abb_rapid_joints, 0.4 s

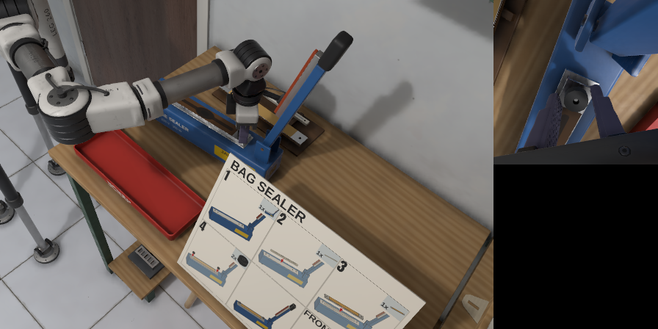R joints 27 93 -87 91 -87 93 -151, 765 176 911, 0 0 -100, 58 -81 0, 34. Torso joints 615. Base. Camera 1092 -437 1725, -26 53 -81, 83 55 9
MoveAbsJ [27.2,92.7,-87.0,91.3,-87.4,92.8,-151.3], vmax, fine, tool0;
g_MoveTo 33.7;
Set_torso [614.6];
Set_base [0.0,0.0,0.0];

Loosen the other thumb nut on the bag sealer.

MoveAbsJ [27.4,93.4,-87.3,91.5,-86.8,92.0,-95.2], vmax, fine, tool0;
Set_torso [612.7];
Set_base [0.1,-0.1,0.0];
